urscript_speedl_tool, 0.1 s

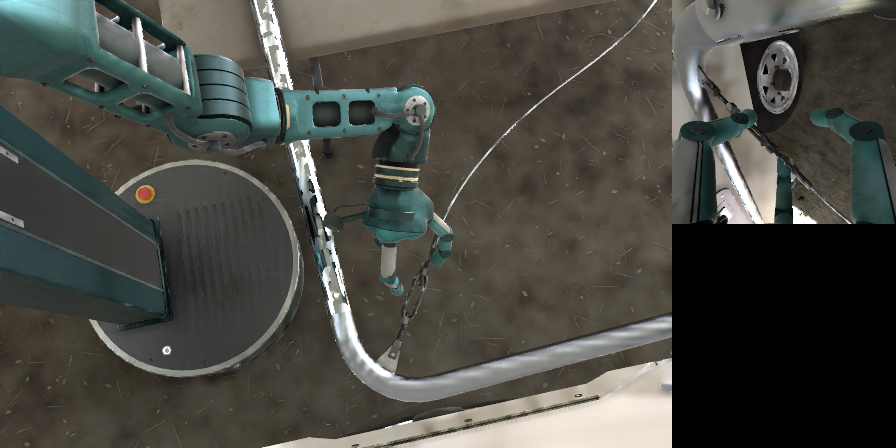R 111 864 145, 20 83 -51, 39 41 82, 73, tips 0 -45 153, 38 22 153, -39 23 153. Camera 1618, 0 97 23, 100 0 0

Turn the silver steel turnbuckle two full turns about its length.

speedl(in_tool([0.007, 0.013, 0.041, -0.22, -0.22, -0.27]), a=5)
rq_move(131)
set_thumb([0.000, 0.000, 0.000])
set_index([0.000, 0.000, 0.000])
set_middle([0.000, 0.000, 0.000])
